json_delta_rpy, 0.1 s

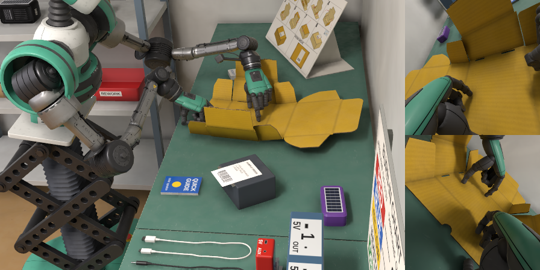R 412 118 -1, 9 0 -100, 99 6 9, 30, tips 16 16 107, 16 79 107, 6 44 74, -10 40 66, -22 39 59. L 585 174 16, -1 -1 -100, -36 93 -1, 53, tips 16 0 124, 16 -92 126, 6 -43 73, -10 -41 64, -21 -39 58. Base. Camera 708 -1508 982, -15 84 -53, 99 13 -8

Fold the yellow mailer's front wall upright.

{"right": {"position": {"x": 3.3, "y": 0.1, "z": -0.3}}}
